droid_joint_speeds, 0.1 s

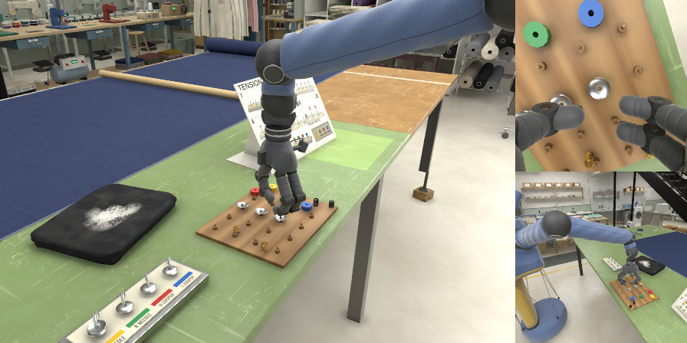R joints -28 114 6 86 -67 22 -42, 622 -826 910, 0 1 -100, -77 64 1, 33, tips 0 -29 158, 15 27 160, -15 27 160. Torso joints 616. Base. Camera 358 16 1422, 31 -85 -43, -94 -35 0

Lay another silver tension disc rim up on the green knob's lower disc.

[-0.19, -0.01, 0.04, -0.05, 0.08, -0.02, 0.15, 0.78, 0.000, 0.000, 0.000, 0.000, 0.000, 0.000, 0.000, 0.000, 0.000, 0.000, 0.000, 0.000, 0.00]
